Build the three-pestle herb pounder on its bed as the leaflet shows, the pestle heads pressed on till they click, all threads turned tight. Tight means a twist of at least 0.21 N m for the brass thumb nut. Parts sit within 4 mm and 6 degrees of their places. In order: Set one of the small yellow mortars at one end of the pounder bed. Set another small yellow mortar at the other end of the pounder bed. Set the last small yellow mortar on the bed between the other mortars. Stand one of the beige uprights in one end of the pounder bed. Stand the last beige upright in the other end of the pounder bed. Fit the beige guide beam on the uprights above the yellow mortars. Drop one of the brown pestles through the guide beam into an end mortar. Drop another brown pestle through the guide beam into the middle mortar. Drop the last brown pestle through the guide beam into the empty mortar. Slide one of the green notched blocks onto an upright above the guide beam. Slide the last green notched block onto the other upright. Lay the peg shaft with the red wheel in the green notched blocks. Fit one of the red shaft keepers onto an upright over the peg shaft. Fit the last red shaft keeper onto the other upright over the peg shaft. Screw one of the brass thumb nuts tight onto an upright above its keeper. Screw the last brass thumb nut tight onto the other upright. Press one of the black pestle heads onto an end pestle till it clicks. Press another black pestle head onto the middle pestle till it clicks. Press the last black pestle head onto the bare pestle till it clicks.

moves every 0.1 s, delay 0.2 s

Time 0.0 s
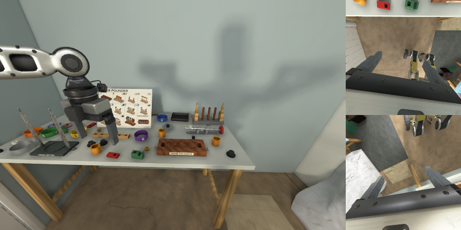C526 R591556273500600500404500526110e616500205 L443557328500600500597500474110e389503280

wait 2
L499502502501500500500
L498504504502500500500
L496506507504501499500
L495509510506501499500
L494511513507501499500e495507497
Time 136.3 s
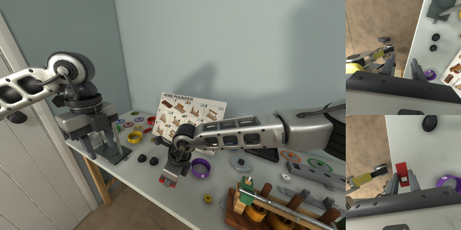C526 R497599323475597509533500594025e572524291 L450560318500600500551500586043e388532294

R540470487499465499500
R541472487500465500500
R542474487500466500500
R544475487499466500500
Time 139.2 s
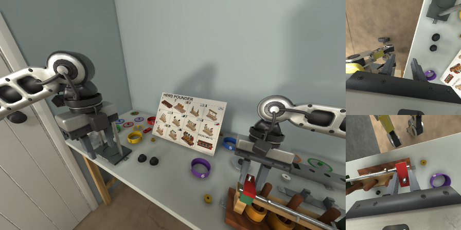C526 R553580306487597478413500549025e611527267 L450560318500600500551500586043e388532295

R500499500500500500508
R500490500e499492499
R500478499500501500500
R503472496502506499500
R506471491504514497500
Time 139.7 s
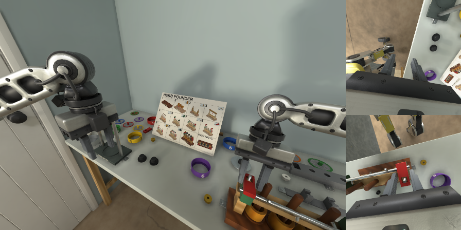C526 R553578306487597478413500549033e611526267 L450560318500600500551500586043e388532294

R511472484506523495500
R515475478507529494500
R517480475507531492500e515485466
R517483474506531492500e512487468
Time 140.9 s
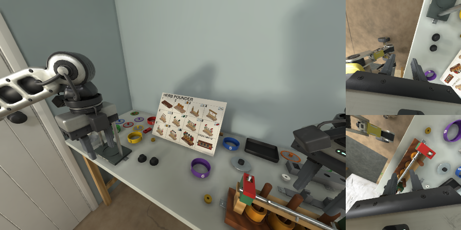C526 R566560287500600500473500596033e622515242 L450560318500600500551500586043e388532294

B500500502
B500500509
B500500518
R500500500 B500500528
B500500537
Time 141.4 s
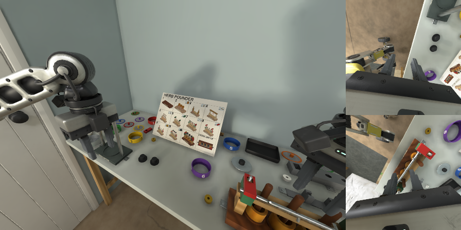C526 R566560287500600500473500596033e621515242 L450560318500600500551500586043e388532294

L499500500 B500500545
B500500552
R499500501 B500500560
B500500566
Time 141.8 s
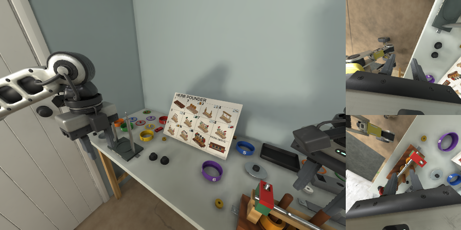C526 R566560287500600500473500596033e622515242 L450560318500600500551500586043e388532294

B500500571
L499500499 B500500575
B500500579
B500500581
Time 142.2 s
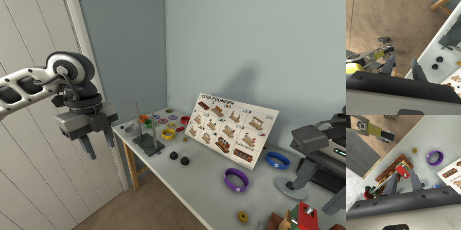C526 R566560287500600500473500596033e621515242 L450560318500600500551500586043e388532294

B500500582
B500500581
B500500579
B500500577
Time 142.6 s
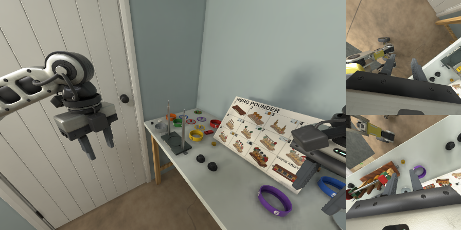C526 R566560287500600500473500596033e621515242 L450560318500600500551500586043e387532294

B500500574
B500500569
B500500563
L501500500 B500500556
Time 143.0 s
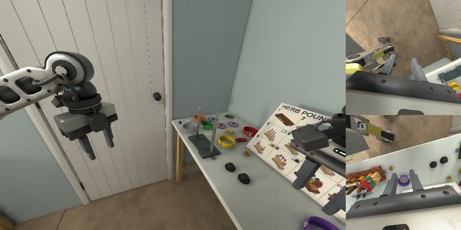C526 R566560287500600500473500596033e621515242 L450560318500600500551500586043e387532294

B500500549
B500500541
B500500532
R501500499 B500500523
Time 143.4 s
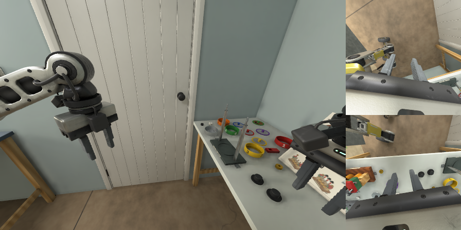C526 R566560287500600500473500596033e621515242 L450560318500600500551500586043e388532294

L501500501 B500500514
B501500505
B509500500
B521500499
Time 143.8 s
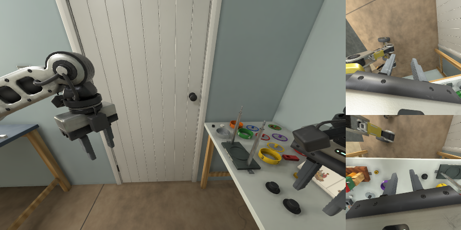C526 R566560287500600500473500596033e622515242 L450560318500600500551500586043e388532294

B534500500
B545500500
B554500500
B560500500
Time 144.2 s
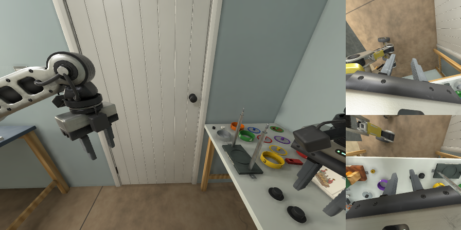C526 R566560287500600500473500596033e622515242 L450560318500600500551500586043e388532295

B563500501
B563500501
B560500500
B555500500
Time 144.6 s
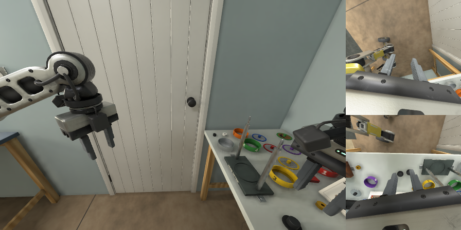C526 R566560287500600500473500596033e622515242 L450560318500600500551500586043e388532294

R500500499 B547500500
B537500500
B525500500
B512500500
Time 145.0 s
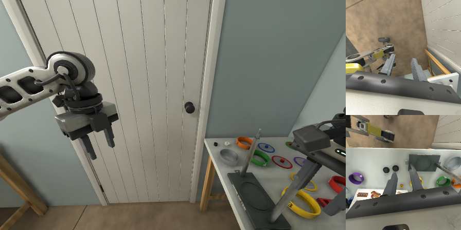C526 R566560286500600500473500596033e621515241 L450560318500600500551500586043e388532294

B502500506
L500499498 B499500521
B499500540
R499500502 L499500501 B500500554
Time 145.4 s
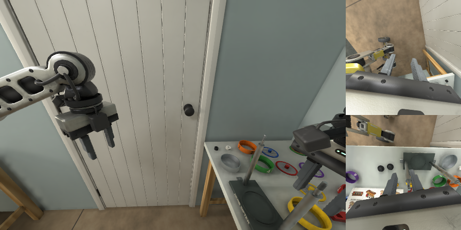C526 R566560286500600500473500596033e621515242 L450560318500600500551500586043e388532294

L498500500 B500500560
L499500499 B501500560
B501500553
B500500539
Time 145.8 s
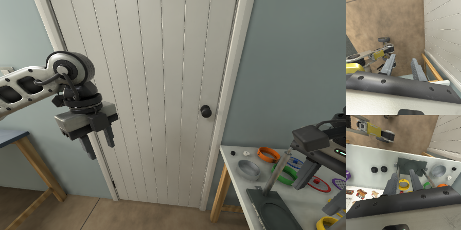C526 R566560287500600500473500596033e622515242 L450560318500600500551500586043e388532294

B500500520
R501500499 L501500500
hold
hold
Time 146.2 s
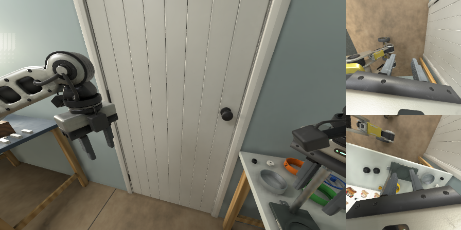C526 R566560287500600500473500596033e622515242 L450560318500600500551500586043e388532294

hold
hold
hold
R507492501500503500540
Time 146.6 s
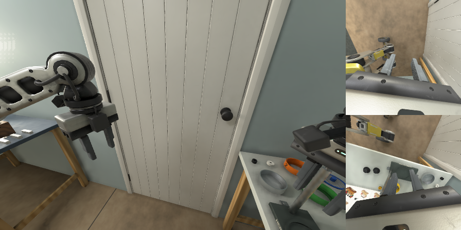C526 R566560287500600500473500596033e622515242 L450560318500600500551500586043e388532294

R516483502500507499540
R529479504500511499526
R541480505500514498500
R549483506500518498500
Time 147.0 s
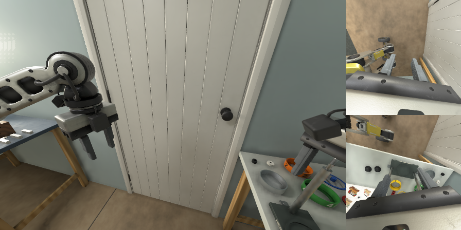C526 R571555287501600500480500598073e622515240 L450560318500600500551500586043e388532294

R553485505500520497500
R554488503500522497500e504504483
R555491502500523497500e503503485
R556492501500524496500e503505489
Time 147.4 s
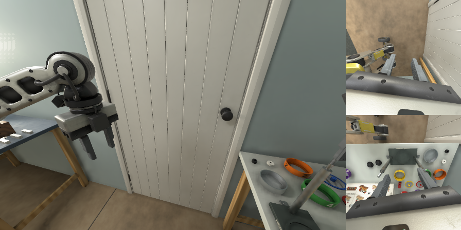C526 R592548289503600499507501600074e625518233 L450560318500600500551500586043e388532294

R556494500499525496500e501500491
R555497498499527496500e500496490
R555499495498527496500e499494492
R555503492498527497500e499495493
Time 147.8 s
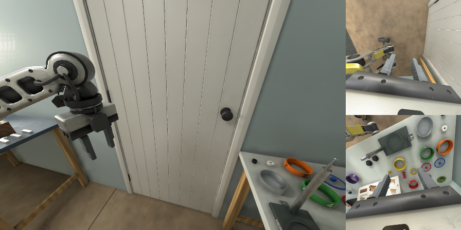C526 R616545289507600496542501591074e626519227 L450560318500600500551500586043e388532294

R554507490498528497500e500499495
R552512486498528496500
R548519481497528497500
R541528477497528497500
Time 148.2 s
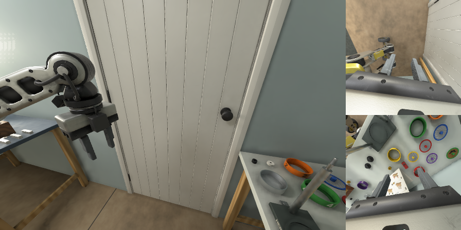C526 R639547285507599490575501566074e626517224 L450560318500600500551500586043e388533294

R533536476497527497500
R522542475497526498500
R514547476497526499500
R507550479497525499500
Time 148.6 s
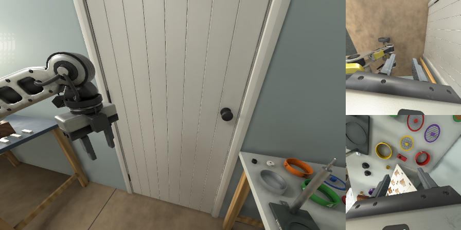C526 R655560275505598483595501530074e627523221 L450560318500600500551500586043e388533294

R502551481497524499500
R499552484498523499500
R497553488498522500500
R497551491498519501500
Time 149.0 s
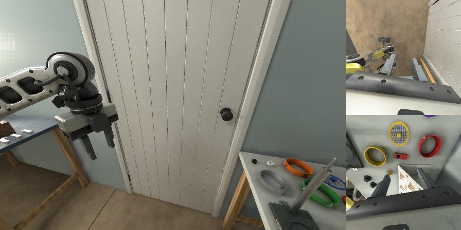C526 R658581266498597478600500493074e628532214 L450560318500600500551500586043e388533294

R497547494498516501500
R498538496499513500500
R499528498500509500500
R499522499500506500500
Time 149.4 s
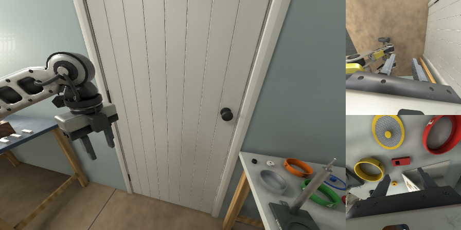C526 R657603263491597476594500466074e628536213 L450560318500600500551500586043e388533294

R499517500500505500500
R499510501e501504502
R500503500e501503500
Re501501499
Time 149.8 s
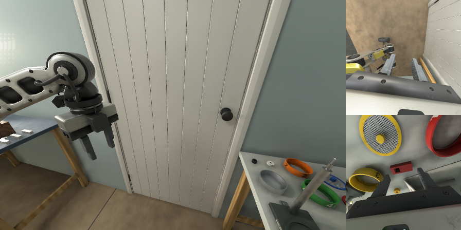C526 R656612262489597476591500458074e628537215 L450560318500600500551500586043e388532294

hold
hold
hold
hold
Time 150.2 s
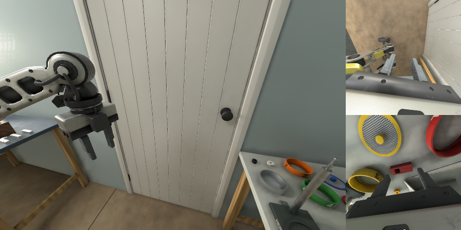C526 R656612262489597477591500458074e628537215 L450560318500600500551500586043e388532294

R498507500
R497514500500499500500
R497514499
R499510500
R500506500
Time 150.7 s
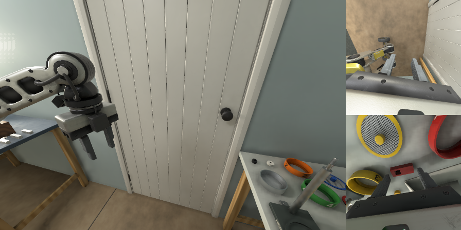C526 R656615262489597476591500458074e628538216 L450560318500600500551500586043e388532294

R500504500500500500460
R500502500500500500460
R500502500500500500460
hold
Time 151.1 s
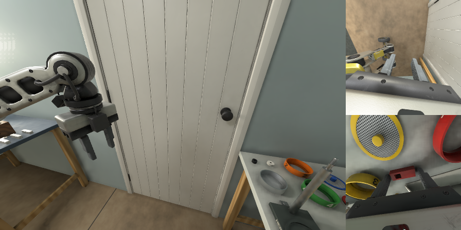C526 R655618262489597476591500458074e628538217 L450560318500600500551500586043e388532294

hold
R500500500500500500460
R500500500500500500490
R500500500500500500490
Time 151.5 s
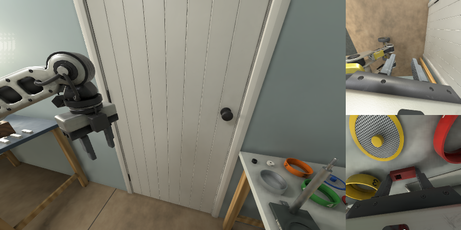C526 R655619262489597476591500458061e628538217 L450560318500600500551500586043e388532294

R500500500500500500490
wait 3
R500487500500499500500 L503500502
R500474500500497500500 L505500503
R499463501500495500500 L504500502
R497456501499493500500
R495450503500490500500
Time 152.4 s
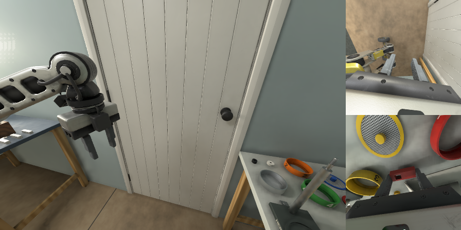C526 R655613262490597476592500460061e628538215 L451560319500600500551500586043e389532296

R493447504500489500500
R489447505499488501500
R487450506499487501500
R488462506499490500500
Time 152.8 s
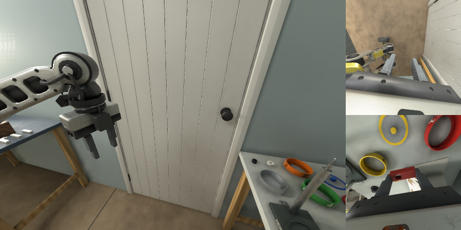C526 R653592263493597476596500473061e628536211 L452560319500600500551500586043e389532296

R490476505499493500500
R492483505500494500500
R492484505500495500500e499489503 Le500500499
R492483505500495500500e498482502
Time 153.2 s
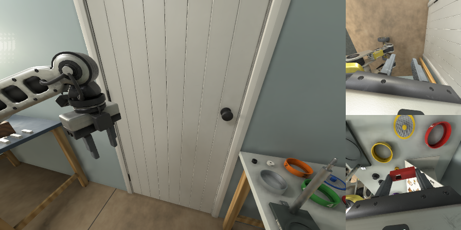C526 R648575265497596474599500488061e628534212 L452560319500600500551500586043e389532296

R488478507500493500500e498479504
R479468511500489501500e496473506
R470462515500486501500e493464509
R464463517500484500500e492465512
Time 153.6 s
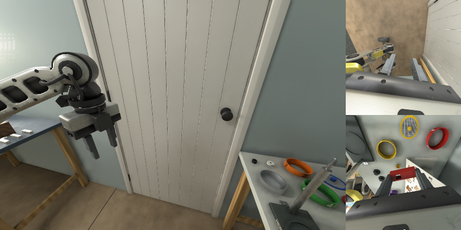C526 R644568268500596474600500497061e628528214 L452560319500600500551500586043e389532296

R461468519500484500500e491470515
R458474522500484501500e491474519
R456479523500484501500
R454485524500484500500
